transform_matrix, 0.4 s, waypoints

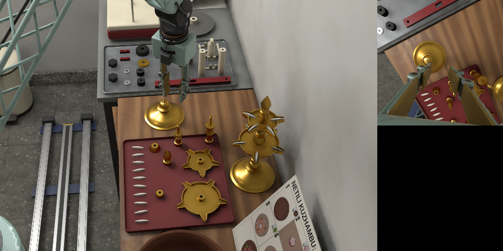R 630 -563 154, 0 0 -100, -55 -83 0, 51. Camera -563 -461 1283, 67 -9 -74, -11 -99 2
matrix: 0.833 -0.554 0.004 0.630 -0.554 -0.833 -0.002 -0.563 0.004 -0.001 -1.000 0.154; gripper: 0.051

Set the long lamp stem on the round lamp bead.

matrix: 0.994 -0.107 -0.001 0.545 -0.107 -0.994 -0.003 -0.649 -0.001 0.003 -1.000 0.193; gripper: 0.048
